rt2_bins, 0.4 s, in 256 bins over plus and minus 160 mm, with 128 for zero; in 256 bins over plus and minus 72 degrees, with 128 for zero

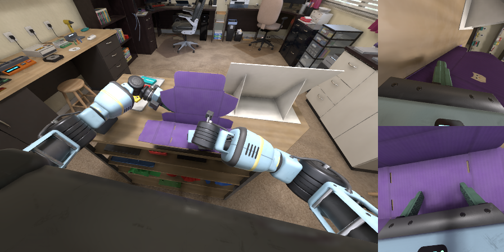R 484 27 18, 51 8 -86, 15 -99 0, 90. L 596 185 59, -5 -85 -53, -9 -52 85, 0. Base. Head 12 51. Camera 159 15 503, 62 13 -78, 21 -98 0

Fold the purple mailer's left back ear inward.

0 128 128 128 128 128 128 47 144 165 124 141 106 151 255 128 128 128 128 128
